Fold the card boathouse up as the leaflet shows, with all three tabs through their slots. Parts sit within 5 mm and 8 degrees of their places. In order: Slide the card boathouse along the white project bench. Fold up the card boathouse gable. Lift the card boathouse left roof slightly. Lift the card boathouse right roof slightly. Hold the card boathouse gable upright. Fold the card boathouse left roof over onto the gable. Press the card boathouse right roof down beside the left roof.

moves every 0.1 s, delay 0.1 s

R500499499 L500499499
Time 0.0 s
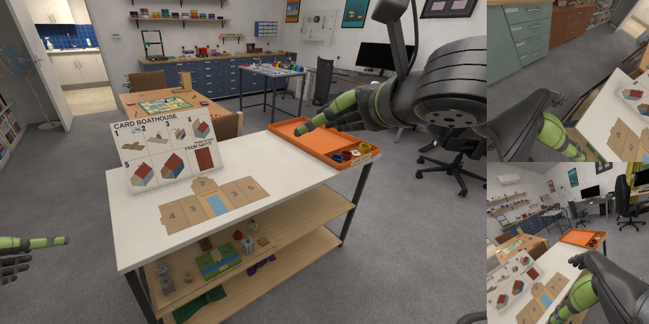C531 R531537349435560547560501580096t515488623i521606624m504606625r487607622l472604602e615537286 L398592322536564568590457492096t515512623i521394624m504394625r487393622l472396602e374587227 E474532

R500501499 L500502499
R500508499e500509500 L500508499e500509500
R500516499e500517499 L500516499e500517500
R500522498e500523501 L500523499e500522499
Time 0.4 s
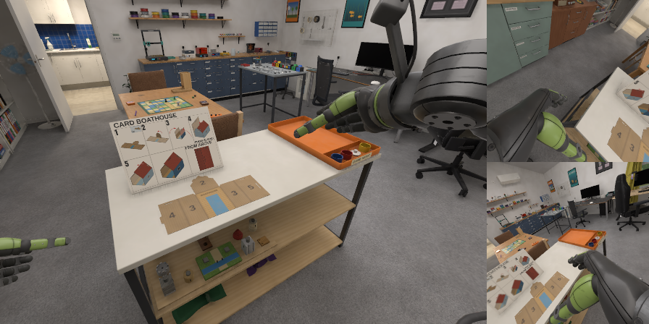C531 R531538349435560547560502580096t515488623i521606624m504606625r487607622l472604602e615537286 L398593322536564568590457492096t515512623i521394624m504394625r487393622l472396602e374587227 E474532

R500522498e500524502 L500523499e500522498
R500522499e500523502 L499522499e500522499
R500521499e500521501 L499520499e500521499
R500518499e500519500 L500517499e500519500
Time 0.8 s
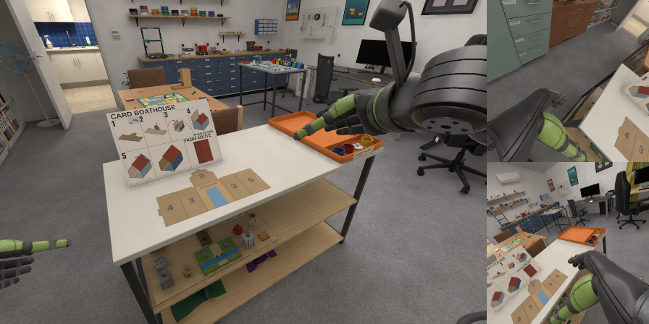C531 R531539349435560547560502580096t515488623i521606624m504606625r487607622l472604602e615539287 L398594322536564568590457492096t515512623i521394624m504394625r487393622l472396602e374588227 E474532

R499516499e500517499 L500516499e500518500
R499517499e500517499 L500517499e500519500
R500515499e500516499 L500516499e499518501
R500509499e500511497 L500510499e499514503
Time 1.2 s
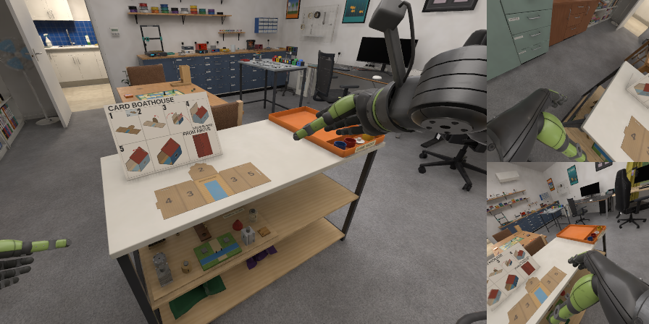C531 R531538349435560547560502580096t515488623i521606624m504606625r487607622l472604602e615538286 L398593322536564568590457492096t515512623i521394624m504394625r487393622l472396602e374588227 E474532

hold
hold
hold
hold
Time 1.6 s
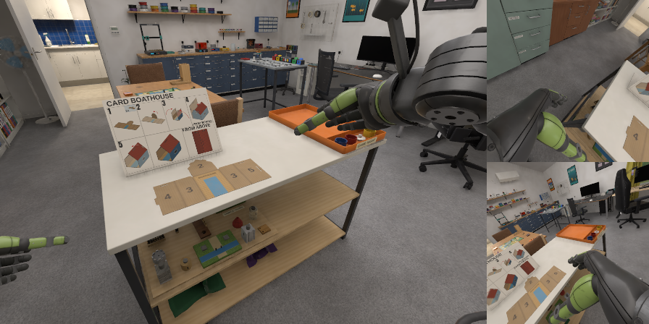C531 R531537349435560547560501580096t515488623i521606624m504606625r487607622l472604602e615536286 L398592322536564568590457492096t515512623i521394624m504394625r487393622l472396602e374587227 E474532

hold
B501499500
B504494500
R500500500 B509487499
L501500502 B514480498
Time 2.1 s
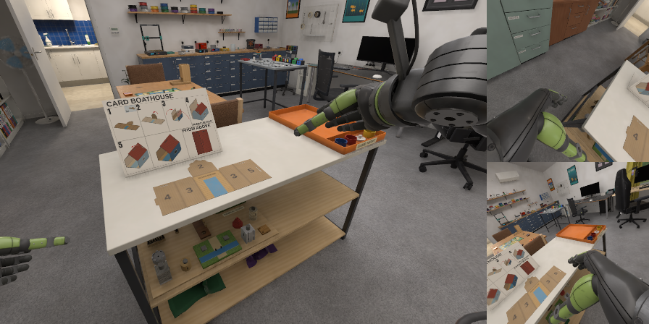C531 R531536349435560547560501580096t515488623i521606624m504606625r487607622l472604602e616537288 L398592322536564568590457492096t515512623i521394624m504394625r487393622l472396602e375587230 E474532

B519473497
B524467497
B528462497
B531457497
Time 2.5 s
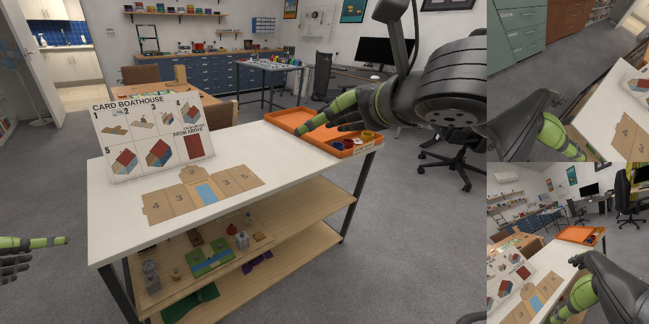C531 R531537349435560547560501580096t515488623i521606624m504606625r487607622l472604602e616537289 L398592322536564568590457492096t515512623i521394624m504394625r487393622l472396602e375587231 E474532

B534452496
B536449496
B538446496
B539444496
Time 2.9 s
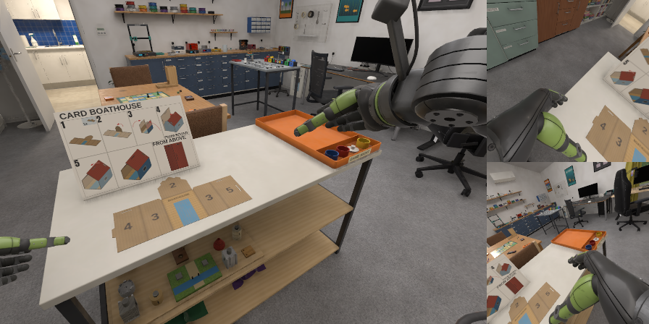C531 R531537349435560547560501580096t515488623i521606624m504606625r487607622l472604602e617537289 L398592322536564568590457492096t515512623i521394624m504394625r487393622l472396602e376587231 E474532

B540443495
B541443495
B540444495
B539446496
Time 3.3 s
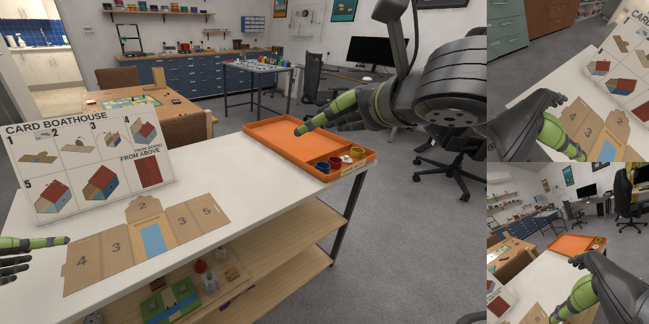C531 R531537349435560547560502580096t515488623i521606624m504606625r487607622l472604602e617537289 L398592322536564568590457492096t515512623i521394624m504394625r487393622l472396602e375587231 E474532

B537449496
B534452496
B531455496
B528460497
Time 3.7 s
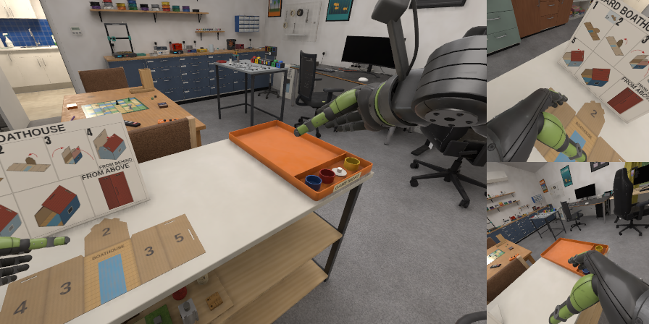C531 R531537349435560547560502580096t515488623i521606624m504606625r487607622l472604602e616537287 L398592322536564568590457492096t515512623i521394624m504394625r487393622l472396602e375587229 E474532

B524466497
B520473497
B515479498
B510486499
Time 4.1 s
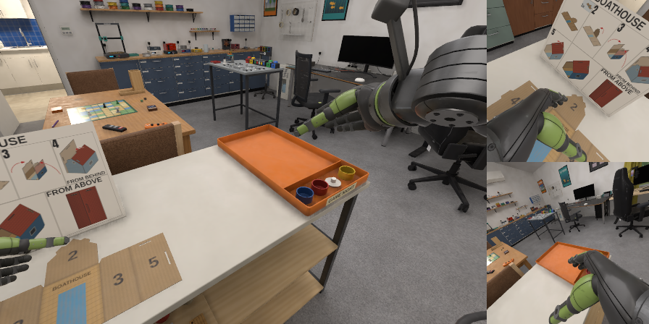C531 R531537348435560547560502580096t515488623i521606624m504606625r487607622l472604602e615536286 L398592321536564568590457492096t515512623i521394624m504394625r487393622l472396602e374587227 E474532

B505493500
hold
hold
hold
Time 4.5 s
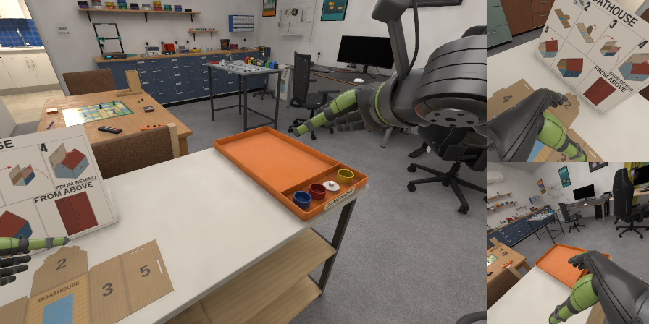C531 R531537348435560547560501580096t515488623i521606624m504606625r487607622l472604602e614536285 L398592322536564568590457492096t515512623i521394624m504394625r487393622l472396602e373587227 E474532

hold
hold
hold
hold
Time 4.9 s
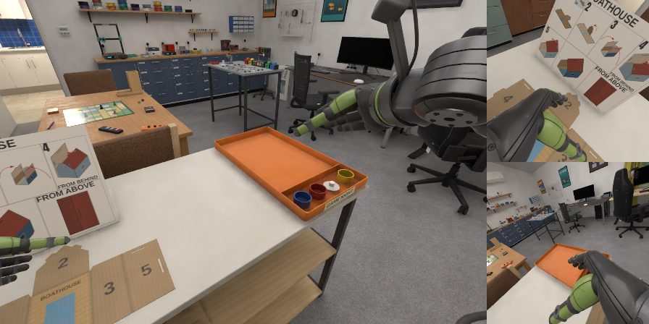C531 R531537349435560547560502580096t515488623i521606624m504606625r487607622l472604602e615537286 L398592322536564568590457492096t515512623i521394624m504394625r487393622l472396602e374587227 E474532

hold
E503502
E521513
E549531
E575547
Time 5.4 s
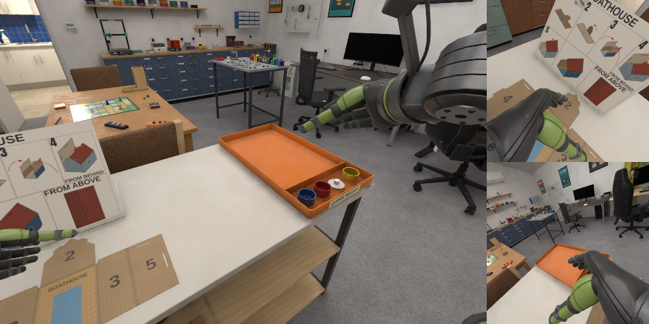C534 R540536346439560552566502575096t515488623i521606624m504606625r487607622l472604602e619536277 L405591330541564565589457485096t515512623i521394624m504394625r487393622l472396602e374586237 E478534

E585553
E571544
E544527
hold
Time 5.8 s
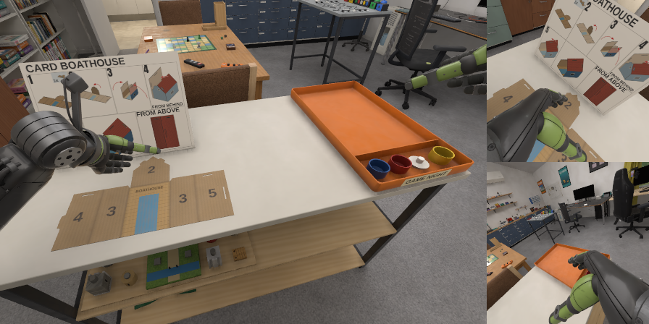C545 R574532330458560568586502552096t515488623i521606624m504606625r487607622l472604602e628532240 L441587355559564549580457459096t515512623i521394624m504394625r487393622l472396602e383582276 E496546

hold
hold
hold
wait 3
Li498500500m500513500r500505501
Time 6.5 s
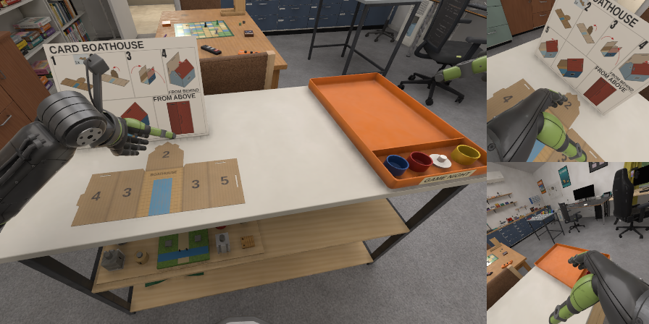C546 R577532328460560569587502549096t515488623i521606624m504606625r487607622l472604602e628531236 L444587356560564548579457457096t515512623i521394624m504394625r487393622l472396602e384582280 E498546

Li496500500m500539491r500528499l501515506
Li495500500m501556468r501560478l505546502
Lm502546454r502558452l507563477
Li498500500m502522460r504533448l506546454
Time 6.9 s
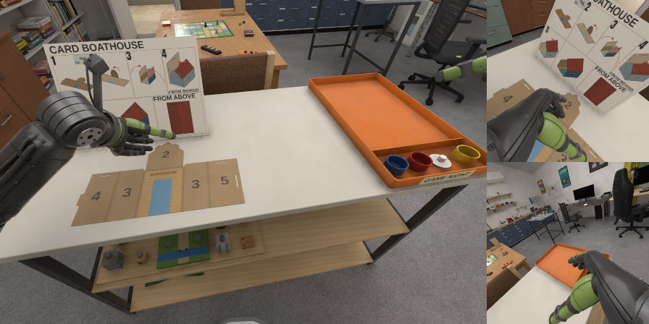C546 R577532328460560569587502549096t515488623i521606624m504606625r487607622l472604602e628531236 L444587356560564548579457457074t515512623i516396624m505451595r488453599l475443603e384582280 E498546

Lr502507467l503517460
Ll501500478
Lr500500498
Lr500500499
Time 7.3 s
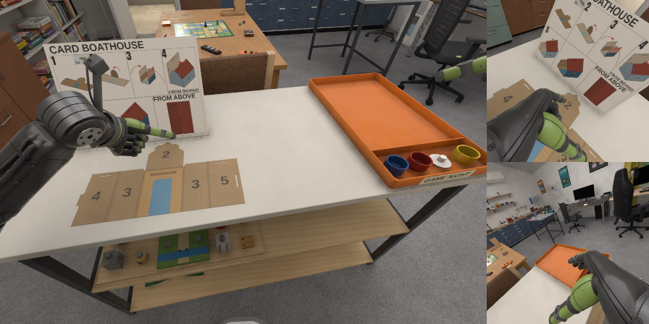C546 R577532328460560569587502549096t515488623i521606624m504606625r487607622l472604602e628531236 L444587356560564548579457457072t515512623i515395624m506456574r490460567l479461561e384582280 E498546

Ri498500500m500487500r500495501 Ll500500499
Ri496500500m500461491r500472499l501485506
Ri495500500m501444468r501440477l505454502
Rm502454454r502442452l507437477
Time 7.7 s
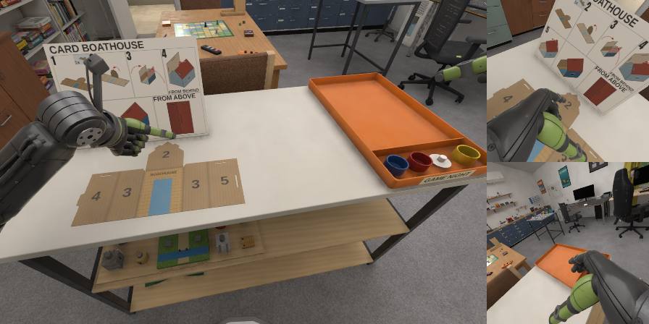C546 R577532328460560569587502549083t515488623i517606624m504566614r485573619l473584609e628531236 L444587356560564548579457457072t515512623i515394624m506456574r490460566l478461560e384582280 E498546

Ri498500500m502478460r505467448l506454454
Rr502493468l504483460
Rr500500489l501499481
Rr500500497l500501494
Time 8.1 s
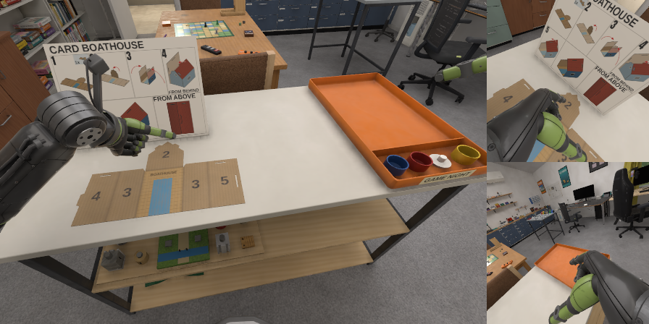C546 R577532328460560569587502549072t515488623i515605624m506544575r490540567l478539564e628531236 L444587356560564548579457457072t515512623i515394624m506456574r490460566l478461560e384582280 E498546

R504499500500499501500l501500496 L500499501500501501500t500499500i500501500
R514500503500496504500 L501498503500502502500
R521505508499492506500t500501500 L503497505499505504500t500496501i500504501
R522515515498488507500e498580539 L505497508498507506500t500498501i500501501
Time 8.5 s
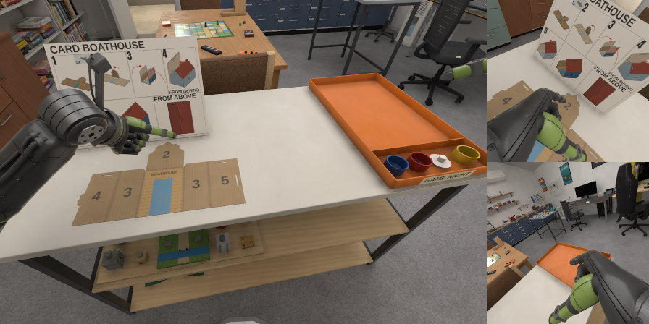C546 R582532329452558566584506555072t515488623i515606624m506544574r490540566l479539560e631548244 L445586358560566545579460454069t515511623i516396624m506456574r490460566l478461560e385581281 E498546

R514525520496485507500i500499500e492566529 L505497511498509507500t500497501i500502501
R497532521495484504500 L505496511499510507500
R478533520495483501500 L504495509499510507500t500496501i500505501
R465532519495484499500 L504495509499509507500t500493502i500509502m500500498r500500499l500500498
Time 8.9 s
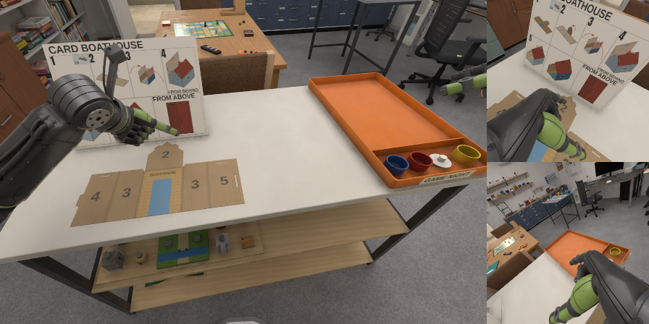C546 R580546337434558548567516572070t515489623i516604624m506544574r490540566l479539560e627567252 L447585362558573535576467444064t515507624i516399625m506456574r490460566l478461560e387578286 E498546

R460530517495486497500e498493514 L504496510499509507500t500497500i500503500m499500500r499500500l501500500
R457527514496487496500e491508529 L505496510499509507500t500494501i500504501m500500499r500500499l501500499
R453525513497487496500e484519539 L505496510498509507500t500502499i500497499m500500501r500500501l500500501
R451523511497487496500e479520542 L505496510498509507500t500501500i499500500
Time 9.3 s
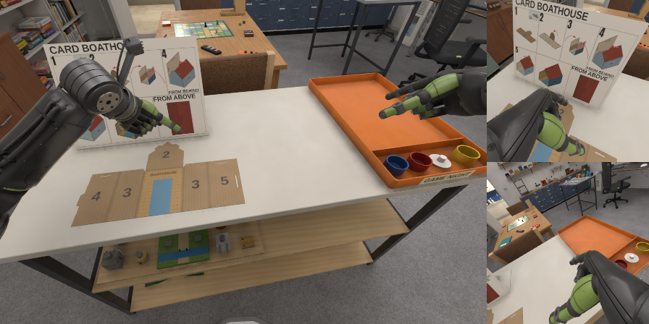C546 R562559344429564530552518584070t515489623i516604624m506544574r490540566l479539560e624570263 L449584366554580525570473434056t515502625i516405626m506456574r490460566l479461559e391575291 E498546

R451522509497488496500 L505496510499509508500t500493501i500508501m500500499r500500499l500500499
R450520507498488495500 L505495509499509508500t500498499i500503499m500500501r499500500l501500500
R449518505498488495500t500501500 L505495509499509507500i500501499r500500501
R449518505499489495500 L506495509499509507500t500502499i500499499m500500501r500500501l500500501
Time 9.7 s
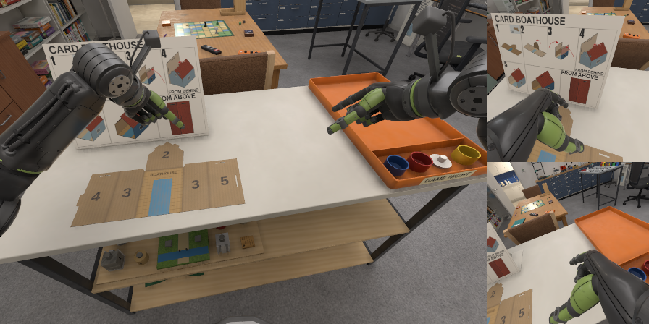C546 R540569347430570513536519591070t515489623i516604624m506544574r490540566l479539560e613577280 L452583370547587516563479425053t515500625i515408626m506456574r490460566l479461559e395571295 E498546

R449518504499489495500 L506495509499509507500t500497499i500503498
R448517502500488495500 L506496509498510507500t500495499
R448515501500488495500t500500501i500499501 L505496510498510507500t500496498i500504495
R447515500500488495500 L506496510499509507500t500495497i500502499
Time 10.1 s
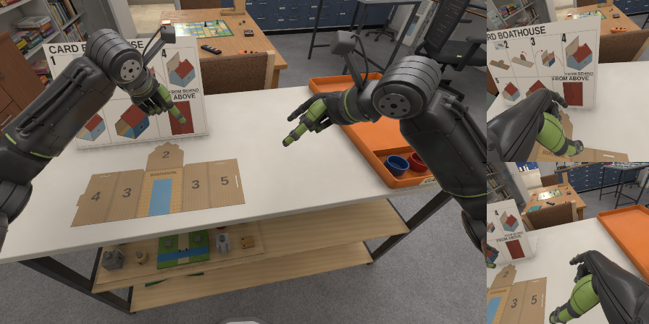C546 R518577348434575500521518596070t515490623i516605624m506544574r490540566l479539560e599581293 L454582374539592507553483417047t515496623i515412623m506456575r490460566l478461560e400567300 E498546

R448515500501488495500 L506495509499509507500t500492501i500507501m500500498r500500498l501500499
R448515498502488495500 L506495509499509508500t500499498i500502496m500500499r500500499
R447515497502488496500 L507496509499509508500t500499493i500503492
R447514495503488496500 L507496509499509507500m500500501r500500501
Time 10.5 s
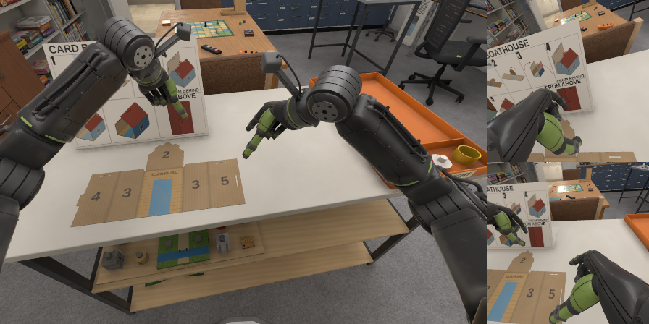C546 R495584347441580490504515599069t515490624i516603624m506544574r490540566l479539560e582583303 L456581379529596500543487411040t516491621i516417618m506456573r490460565l479461559e406562304 E498546

R448514494504487496500 L506496509499509507500t499497491i499502493l500500501
R448515493504487495500 L506496509499509508500t500496498i500502499l500500501
R448515492505487495500e462498510 L507495509499510508500t500492499i501507498m500500498r500500498l500500498
R448514490506487496500e463497508 L508495510498510508500t500497495i500502496m500500501r500500499l500500499
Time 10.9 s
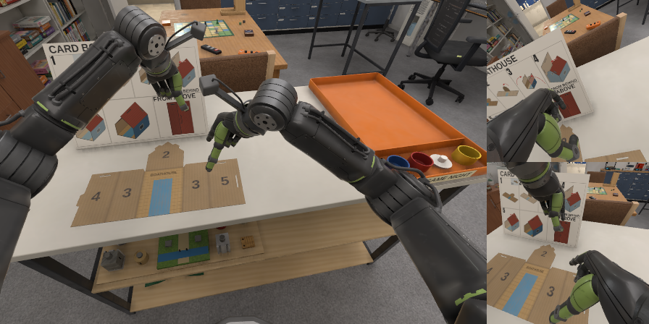C546 R472591345450585484485510598069t515490624i516603624m506544574r490540566l479539560e566583308 L459580383518598494531489406033t515487614i515420614m506456574r490460566l479461559e412558307 E498546

R449515489507487496500 L508496511498510508500t500497499i500503499m500500499
R450515488508487496500 L508499511499511509500t500494498i500505499m500500497r500499498l500500498
R455519488507488497500 L507504509499510508500t500502501i500499500m500500501r500500501l500500501
R467526491505491498500 L505516506499507505500t500500499i500501498m500500501r500500501l501500500
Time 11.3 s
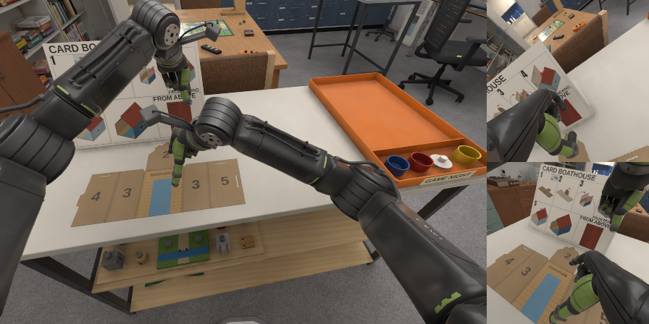C546 R451599340459590484466502594069t515490624i516603624m506544574r490540566l479539560e549583310 L462580387504599490517489402026t515482612i516425611m506456572r490459564l478461558e420554310 E498546

R480531494503494499500 L504523503500503503500t500498499i500502498m500500498r500500498l500499498
R492527497 L502521500l501500497
R500518499 L502514499t500503498i499496500m500500501r500500501l500500502
R502508500 Lt500505498i499494500r500500502l500501503
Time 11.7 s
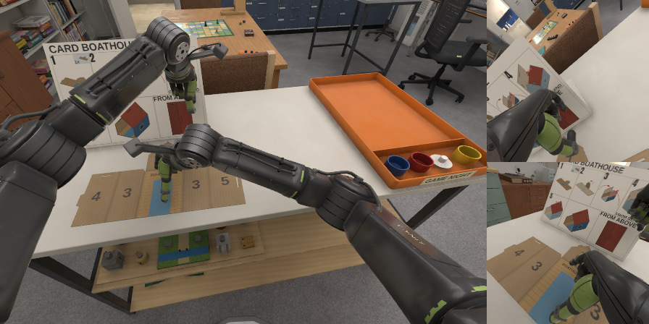C546 R445610339461591484461499592069t515490624i516603624m506544574r490540566l479539560e546588307 L462589388501599489514489402025t515481610i516426609m506456571r490460563l479461557e421558310 E498546

Lm500500503r500500502l500500502
Lr500500501l500500501
Lr500500501
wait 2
R502497499 L501498498
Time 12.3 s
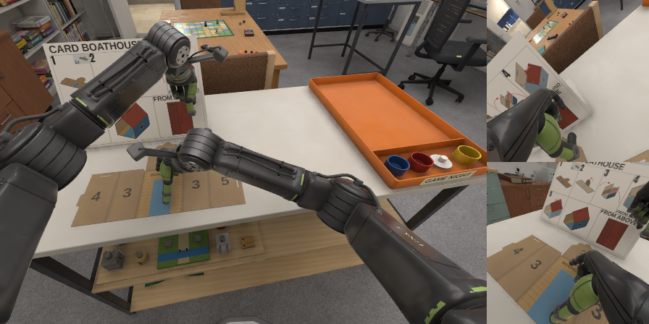C546 R445611339461591484461500592069t515490624i516603625m506544574r490540566l479539560e546588307 L462589389502599490515489402032t515486609i515420609m506456574r490460566l478461560e421559310 E498546

hold
L501498498
hold
hold
R499507496
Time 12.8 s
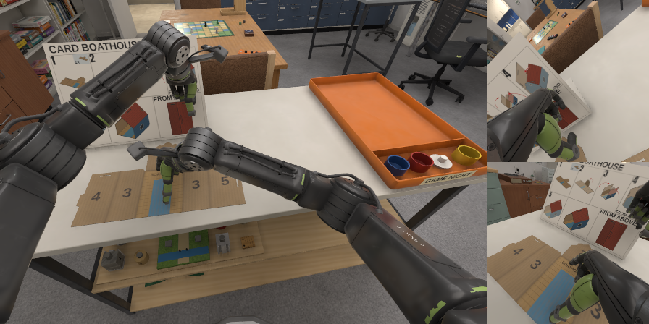C546 R445611339461591484461499592069t515490624i516603624m506544574r490540566l479539560e547588307 L462589388502599490515489402032t515486609i515420609m506456574r490460566l478461560e421558310 E498546

R497514494500499500500e499504498
R497514495
R501509498 L502499499
R508504500 L505502499
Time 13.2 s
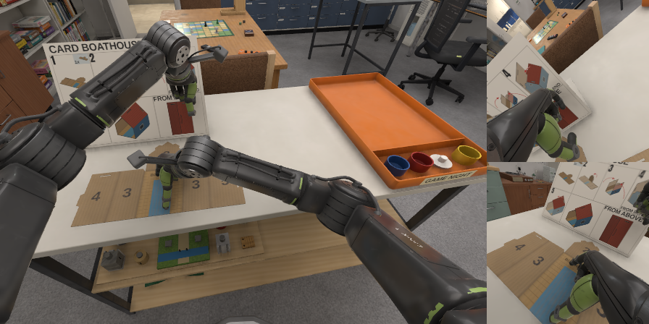C546 R444616337461591483460500592069t515490624i516603624m506544574r490540566l479539560e547590306 L462589388502599490515489402032t515486609i515420609m506456574r490460566l478461560e421558310 E498546

R515502501 L508505500
R524501502i499500500 L513509501
R532501504t497500500 L517512501
R536501505t496500500 L518513501e510503501
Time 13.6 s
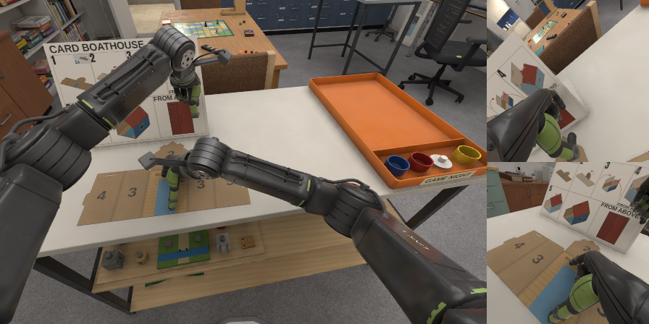C546 R452616338461590483460500592069t518490624i516604624m506544574r490540566l479539560e555591305 L466592389502599489514489402032t515486609i515420609m506456574r490460566l478461560e424560311 E498546

R535501504 L517513501
R534500503t495501500 L517513501
R535501504e532497495 L516514501
R535501504t496501500 L517513501
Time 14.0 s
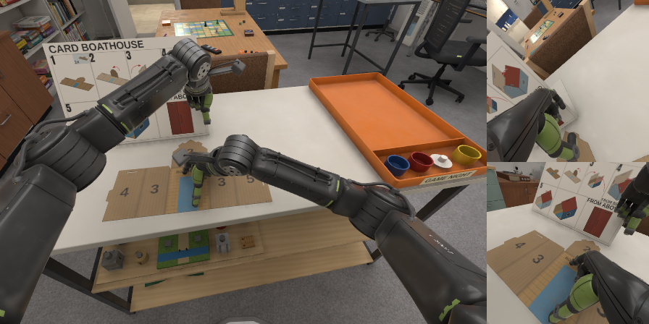C546 R466616340461590483460500592069t516490624i515604624m506544574r490540566l479539560e568591303 L474598389501599489515489402032t515486609i515420609m506456574r490460566l478461560e429562311 E498546

R535501504t496501500 L517513501
R534501503t496501500 L517513501
R534501504 L516513501
R534501504t496501500 L516513501
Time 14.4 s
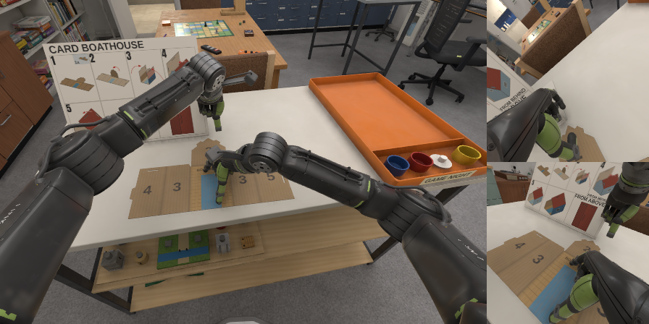C546 R480616342461590483460500592069t515490624i515604624m506544574r490540566l479539560e580590300 L481605390501599489515489402032t515486609i515420609m506456574r490460566l478461560e436564312 E498546

R535501504 L516513501
R534501504t496501500 L516513501
R533501503 L516513501
R527500503e522493490 L513510500
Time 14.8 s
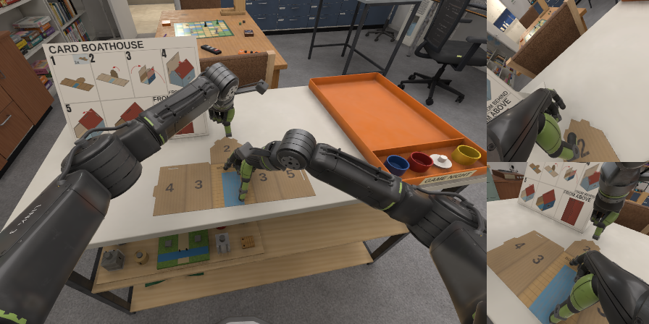C546 R494616344461590483460500592069t515490624i515604624m506544574r490540566l479539560e591588295 L488611391501599489515489402032t515486609i515420609m506456574r490460566l478461560e443566312 E498546

R520500502e516493493 L508507500
R510501500 L503503500
L500500499
hold
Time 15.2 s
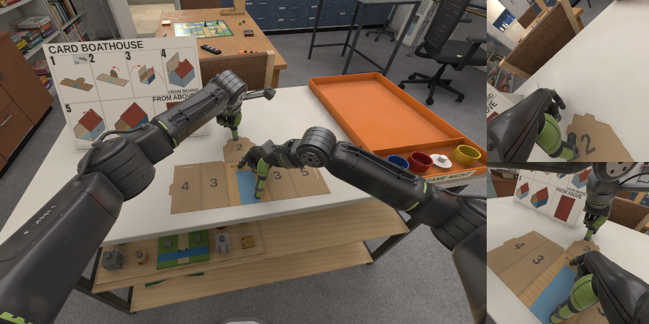C546 R501616345461590483460500592069t514490624i515604624m506544574r490540566l479539560e595586293 L491614392501599490515489402032t515486609i515420609m506456574r490460566l478461560e446567312 E498546

Rt497501500
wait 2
R500501499 L499499499
L498499499
Rt498501500
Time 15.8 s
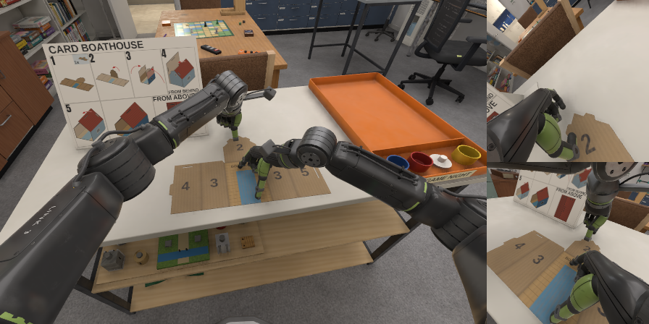C546 R501616345461590483460500592069t514490624i515604624m506544574r490540566l479539560e595586293 L491614391501599490515490402032t515486609i515420609m506456574r490460566l478461560e446567312 E498546

Ri500499500
hold
Rt498502500
R500502499501500500500 L502503500
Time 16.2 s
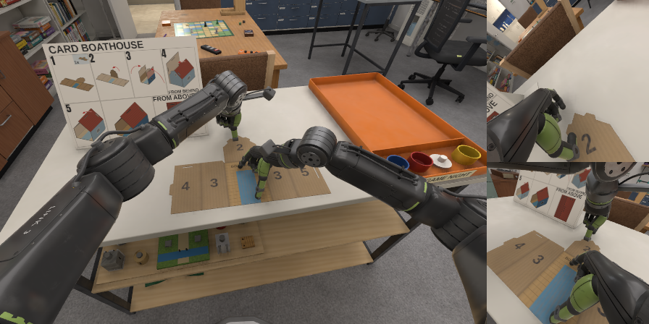C546 R501616345461590483460500592069t515489623i515603624m506544574r490540566l479539560e595586293 L491614391501599490515489402032t515486609i515420609m506456574r490460566l478461560e445567312 E498546

R500503499 L507509500e510498500
R500504498 L508512499e509497500
L505510497e503499500
Rt498504500 L501507496e499501500
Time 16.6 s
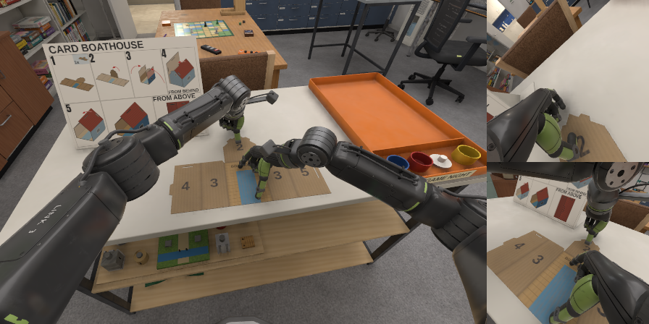C546 R501616345461590483460500592070t515489623i515603624m506544574r490540566l479539560e595586293 L493618392501599490515490402032t515486609i515420609m506456574r490460566l478461560e448566312 E498546

R499504498t497504500
hold
Rt498506501
Rt497505501
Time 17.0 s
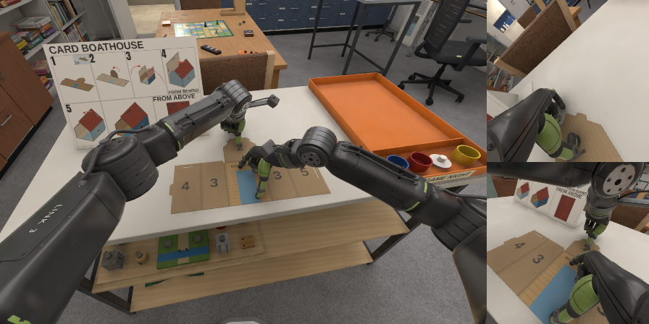C546 R501616345461590483460500592070t515489623i515603624m506544574r490540566l479539560e595586293 L493619391501600490515490402032t515486609i515420609m506456574r490460566l478461560e447566312 E498546

Li500501501
hold
Ri500498500
Ri500497501
Rt497506501i500496501 Li500500501
Ri500494502
Ri500493502
Ri500493502
Ri500493502 L499502497i500501502
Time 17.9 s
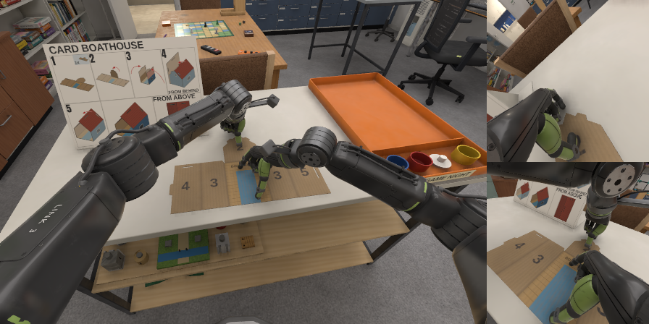C546 R501616345461590483460500592068t515490623i515601625m506544574r490540566l479539560e595586293 L493619391501600490515490402032t515486609i515420609m506456574r490460566l478461560e447566312 E498546

Ri500493502 L499501494
L499501490
Ri499494501 L500502489
L500502490
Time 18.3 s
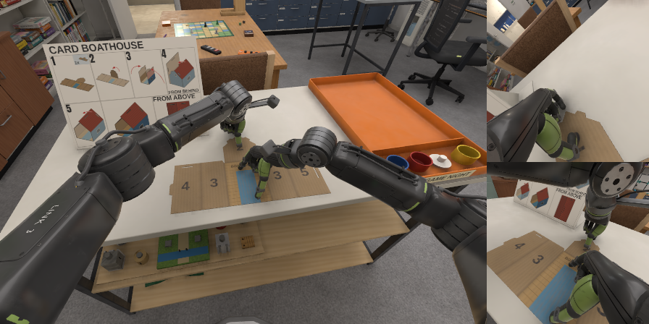C546 R501616345461590483460500592066t515490623i516599626m506544574r490540566l479539560e595586293 L494619389501600491515490402032t515486609i515420610m506456574r490460566l478461560e444567312 E498546

Ri499496500 L500501493i500501500
Ri499497500 L499500495i500502499
L499498497
Ri499496501 L499493497i500505499
